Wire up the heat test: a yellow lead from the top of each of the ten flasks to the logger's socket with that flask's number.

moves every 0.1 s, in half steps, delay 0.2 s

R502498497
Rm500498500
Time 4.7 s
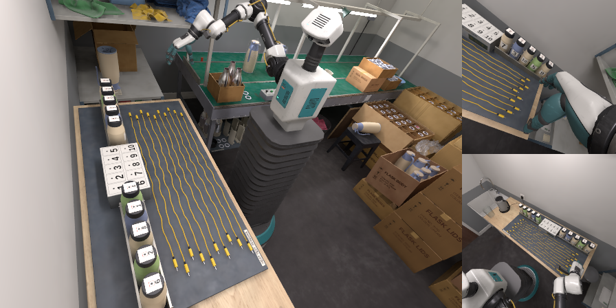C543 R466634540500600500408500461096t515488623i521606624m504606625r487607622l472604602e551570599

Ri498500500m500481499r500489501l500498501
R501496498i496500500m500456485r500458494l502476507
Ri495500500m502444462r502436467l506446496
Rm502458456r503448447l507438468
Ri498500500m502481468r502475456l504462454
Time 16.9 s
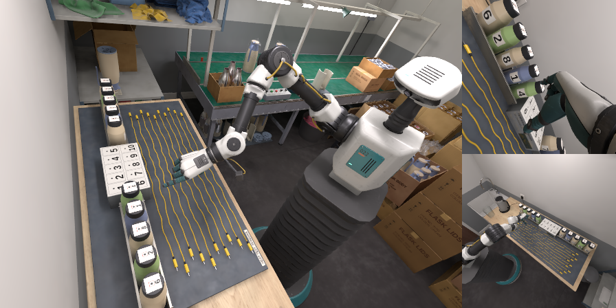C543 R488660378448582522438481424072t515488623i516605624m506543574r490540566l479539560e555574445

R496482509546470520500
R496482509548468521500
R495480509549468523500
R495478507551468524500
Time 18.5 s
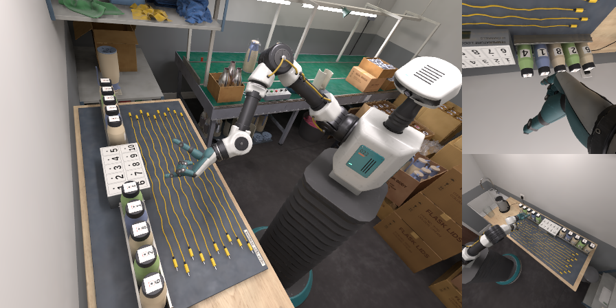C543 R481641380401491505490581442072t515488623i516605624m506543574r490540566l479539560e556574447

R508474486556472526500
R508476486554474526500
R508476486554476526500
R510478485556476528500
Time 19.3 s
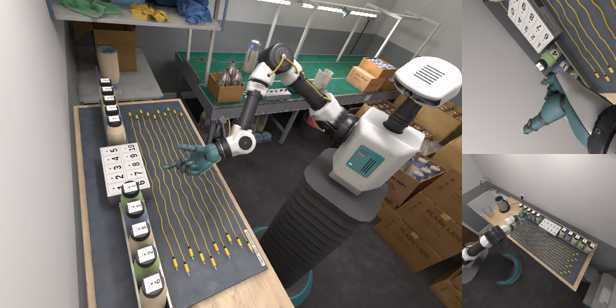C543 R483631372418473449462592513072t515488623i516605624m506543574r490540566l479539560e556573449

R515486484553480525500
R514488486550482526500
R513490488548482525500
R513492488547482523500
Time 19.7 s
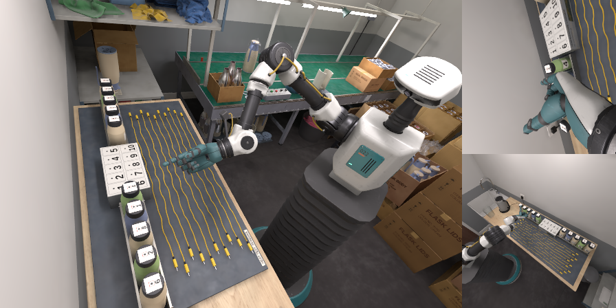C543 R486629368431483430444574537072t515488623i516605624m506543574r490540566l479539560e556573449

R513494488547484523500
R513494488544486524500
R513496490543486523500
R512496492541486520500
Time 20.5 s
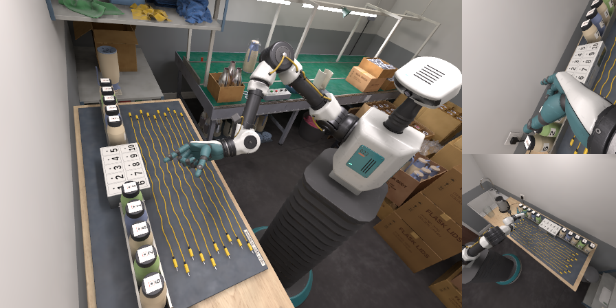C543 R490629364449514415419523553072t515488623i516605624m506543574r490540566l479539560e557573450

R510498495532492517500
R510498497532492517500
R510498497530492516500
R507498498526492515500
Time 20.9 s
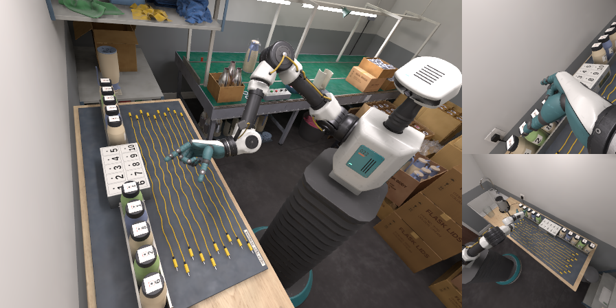C543 R492630363452531418413495549072t515488623i516605624m506543574r490540566l479539560e557573451

R507498498525492514500
R507496498525494514500
R507496498521496512500
R507498498520496510500
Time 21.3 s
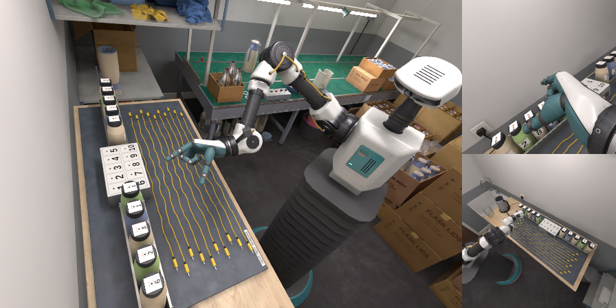C543 R493631362453542422412478542072t515488623i516605624m506543574r490540566l479539560e557573451

R504498500518496509500
R504498500516496508500
R504498501512496507500
R504496500510498506500
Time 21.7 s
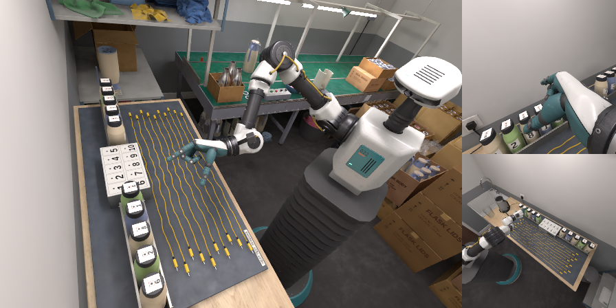C543 R494631363452550428413464533072t515488623i516605624m506543574r490540566l479539560e557573451

R504496500509498505500
hold
R504498500504498501500
hold
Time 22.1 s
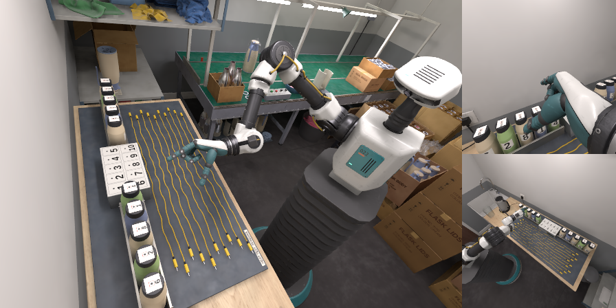C543 R494631363451554432414458529072t515488623i516605624m506543574r490540566l479539560e557573451

hold
R501494509488506493500t500504501i500496501
R498490521475510486500t500512501i500489501
R495488535459516478500t500511501i500488501
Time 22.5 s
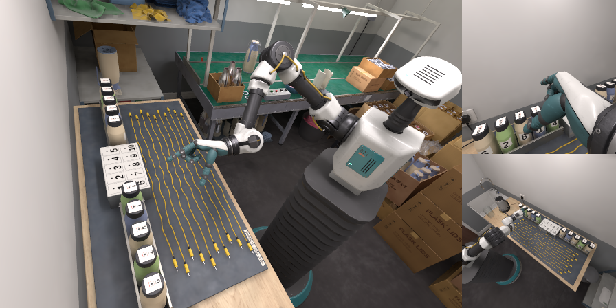C543 R494632363451555432414457527072t515488623i516605624m506543574r490540566l479539560e557573452

R494488543446520473500t500512499i499486495
R494490547438524467500t500510494i500487488
R494492549432526465500t500512487i501487483
R496494548430526464500t500511484i501490487
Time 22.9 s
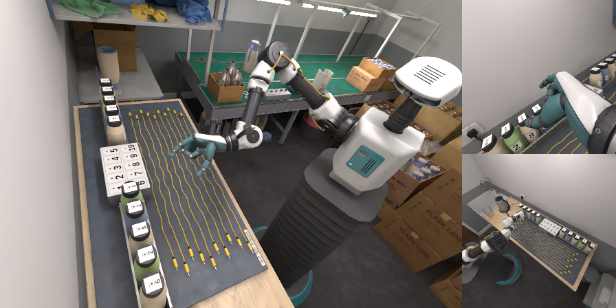C543 R493630369451542424413479545052t515500624i515591624m506543574r490540566l479539560e557577460

R497496546431526467500t501510488i501490494
R500500543430526466500t501513494i501490499
R501502541431526467500i501489500
R503504537431526467500t501511499i501495500
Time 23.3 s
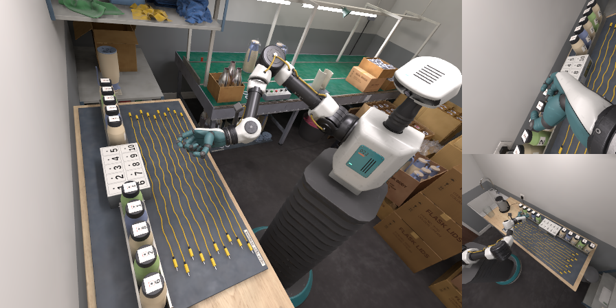C543 R491628379443516419424527559029t516515609i516575608m506543574r490540566l479539560e558586472

R501506535431526469500t500504499i500499499
R502508533429528468500t500502498i501494497m500500499r500501498l500500499
R503510531429528468500t500498500i500498500m500500501r500501500l501500500
R504512529430528471500t501501500m500500501
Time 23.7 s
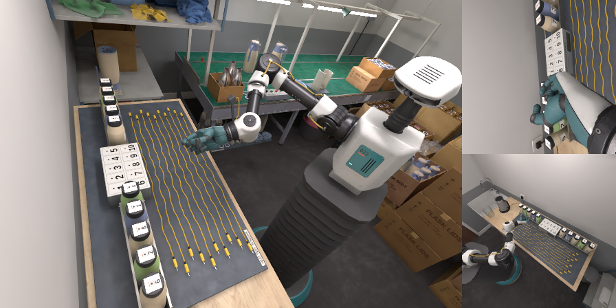C543 R490629388430493429446570546013t517527607i517567608m506543574r490540566l479539560e560598481

R502512527430528471500t500502499i500498500m500500501
R501514524430528471500t501513495i502488494m500500498r500500498l500501498
R503516520429528472500t500503499i500496499m500500499r500500499l500500499
R502518518429530472500t500499502i499503502m500501500r500499500l500500501
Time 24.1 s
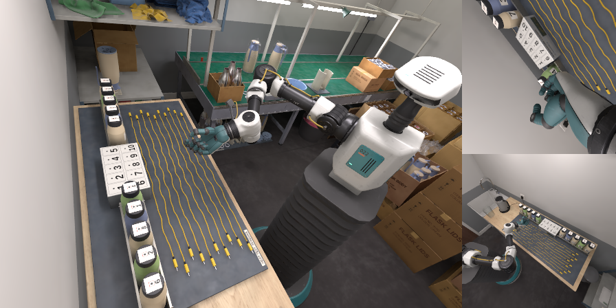C543 R490631396414479453471595511011t517528606i518564608m506543574r490541566l479539560e562611487

R502518516429530472500t500495503l500500501
R502518511431530473500r500500501l500500501e514594491
R502520505433530474500i500502500e513568488
R499520504433532474500e512556485
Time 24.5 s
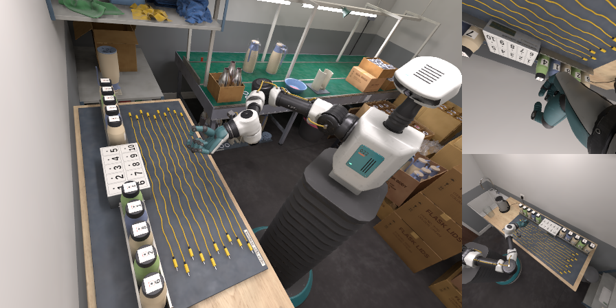C543 R489635402403482483488593466007t517531606i518562608m506544574r490540566l479539560e565629488

R497522503431532473500e511566478
R498522499431534473500
R500522496433534474500
R498524493433536474500
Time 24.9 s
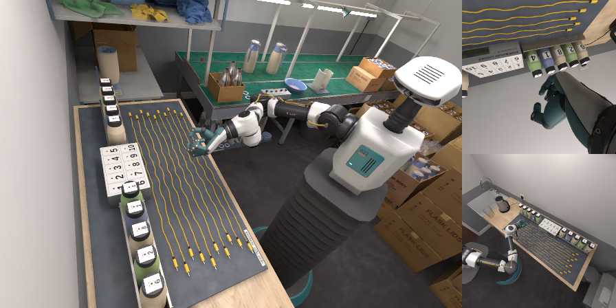C543 R489640404400497507493572431009t518530606i518564608m506544574r490540566l479539560e567643485

R497526490434538472500
R498526484434538472500
R499524480437536475500
R501516486459524484500
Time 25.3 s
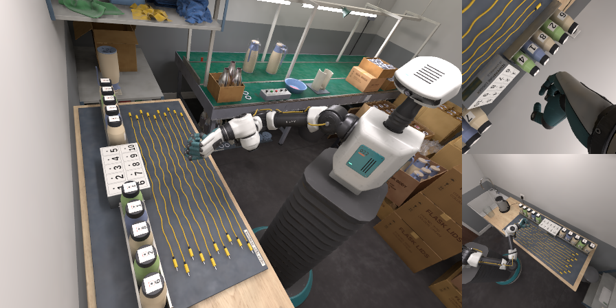C543 R489647405409529528480528406009t518530606i518564608m506544574r490540566l479539560e570659475

R501504492483510493500
hold
hold
R505498491494504498500
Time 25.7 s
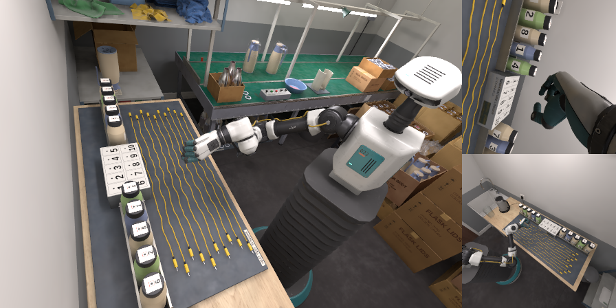C543 R489652402419550531465503406009t518530606i518564608m506544574r490540566l479539560e571667466

R508498480486512492500
R509500467477518489500
R510502459472524485500
R511504455466528482500
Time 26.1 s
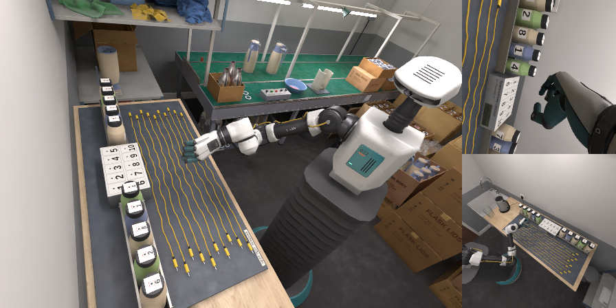C543 R489653401422554532462499408009t518530606i518564608m506544574r490540566l479539560e572670461

R514504454462530481500
R514504454460530480500
R514504454460530480500
R514504454459532480500
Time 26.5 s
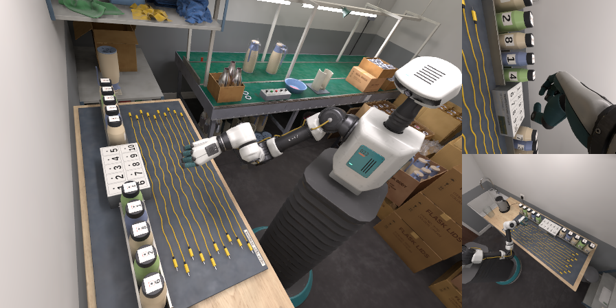C543 R492655392436570531444484419009t518530606i518564608m506544574r490540566l479539560e574677439

R516504455459532480500
R515504456460532480500
R515506456460530480500
R514504454460530480500
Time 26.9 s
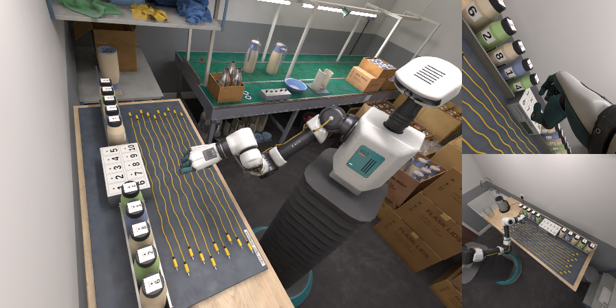C543 R495657382453586520424472441009t518530606i518564608m506544574r490540566l479539560e576678422

R514504454460530480500
R516504455460532480500
R515504456460532480500
R516506455459532480500
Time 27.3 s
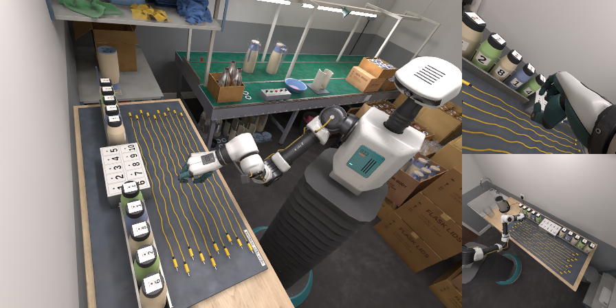C543 R498659372469595502410471467009t518530606i518564608m506544574r490540566l479539560e579676412

R516506455459530480500
R515506456460530480500
R515506456460530480500
R515504461464528482500
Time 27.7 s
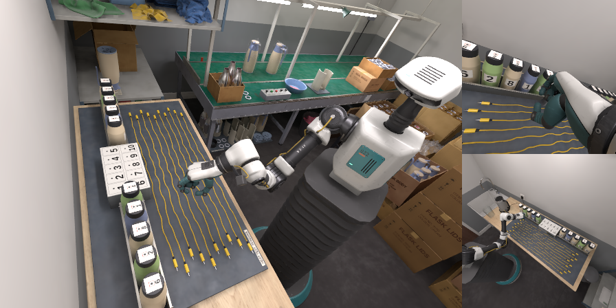C543 R501661362481596480402480496009t518530606i518564608m506544574r490540566l479539560e581675405

R514502465471524487500
R511500472478518489500
R509500478484510492500
R506500490491506496500
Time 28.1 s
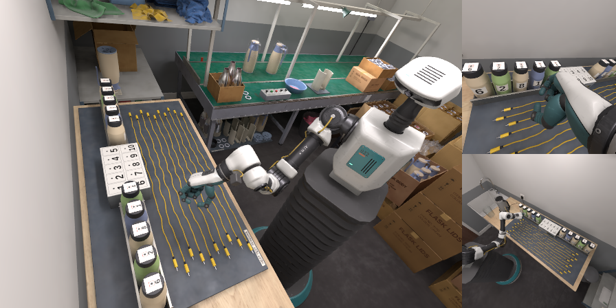C543 R503662353487590459402495519009t518530606i518564608m506544574r490540566l479539560e584675400

hold
hold
hold
hold
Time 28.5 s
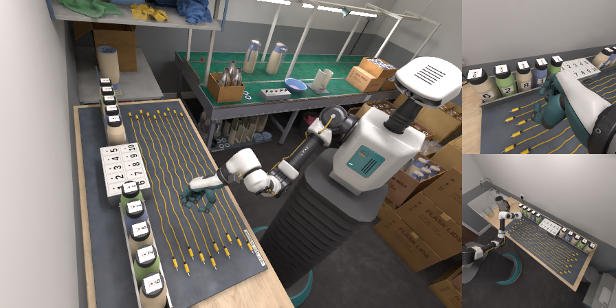C543 R504663350488587453403500525009t518530606i518564608m506544574r490540566l479539560e585674398

R506514485500494500500
R505536470500486500500
R506564451500478500500
R505580438502472501500
R505596431500468500500
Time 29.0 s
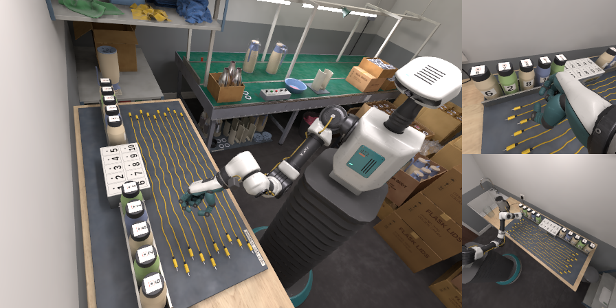C543 R504667347490587453402500520009t518530606i518564608m506544574r490540566l479539560e586675399

R502604430500466500500
R494600444499468502500
R487588463499474502500
R483568483499484502500
